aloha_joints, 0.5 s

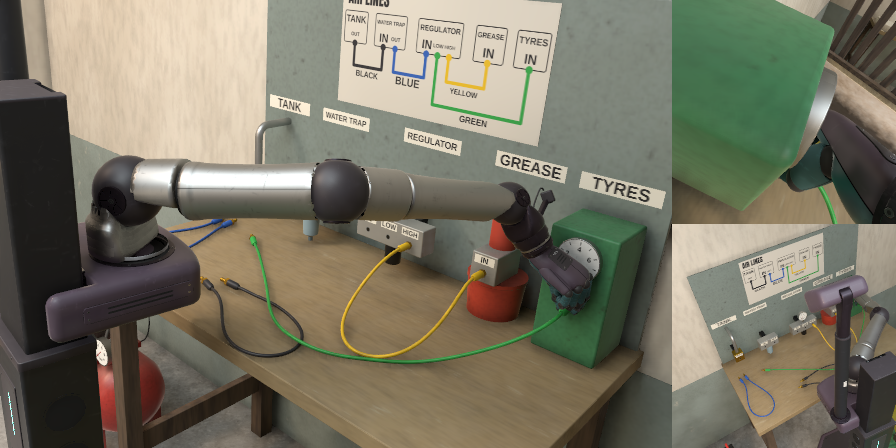R joints 53 83 68 43 77 -55 -93, 705 -451 116, 31 6 -95, 17 -99 0, 2, tips 13 35 124, 16 59 125, 6 45 62, -10 43 56, -22 42 51. Torso joints 705. Base. Camera -358 -1001 684, 61 70 -36, 77 -64 6
[0.918, 1.444, 1.186, 0.751, 1.347, -0.952, -1.616, 0.02, 0.013, 0.035, 0.124, 0.016, 0.059, 0.125, 0.006, 0.045, 0.062, -0.010, 0.043, 0.056, -0.022, 0.042, 0.051, 0.705, 0.000, 0.000, 0.000]

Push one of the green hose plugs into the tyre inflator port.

[0.934, 1.441, 1.189, 0.774, 1.348, -0.935, -1.616, 0.00, 0.018, 0.065, 0.110, 0.022, 0.028, 0.110, 0.006, 0.045, 0.063, -0.010, 0.043, 0.056, -0.021, 0.041, 0.051, 0.705, 0.000, 0.000, 0.001]
